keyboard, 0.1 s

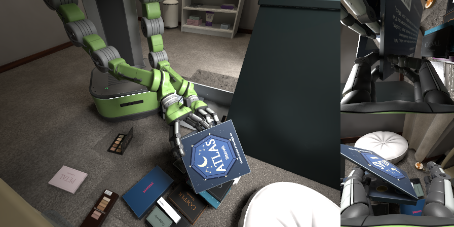R 74 441 335, 50 54 -68, -75 -13 -65, 126, tips 18 -74 146, 18 74 147, -18 74 147, -18 -74 147. L 154 497 435, 36 21 -91, -24 96 12, 0, tips 17 -12 123, 18 -25 147, -18 -23 146, -18 0 136. Camera 783, -1 67 74, 100 2 0

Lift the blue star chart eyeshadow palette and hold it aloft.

R> a1 r8 w2 L> a1 r7 w1 k1
